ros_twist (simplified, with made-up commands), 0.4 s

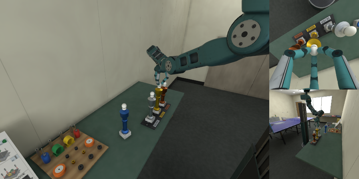R 465 -383 290, 0 0 -100, 84 54 0, 20, tips 0 -19 152, 17 10 151, -15 8 151. Base. Camera 158 461 697, 47 -75 -47, -85 -53 1

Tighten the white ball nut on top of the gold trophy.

twist: {linear: {x: 0.001, y: 0.000, z: 0.000}, angular: {x: 0.00, y: 0.00, z: 0.00}}
gripper: {position: 0.037}
thumb: {thumb_x: 0.000, thumb_y: -0.029, thumb_z: 0.001}
index: {index_x: 0.021, index_y: 0.015, index_z: 0.000}
middle: {middle_x: -0.029, middle_y: 0.019, middle_z: 0.001}
cmd_vel: {linear: {x: 0.000, y: 0.000}, angular: {z: 0.000}}
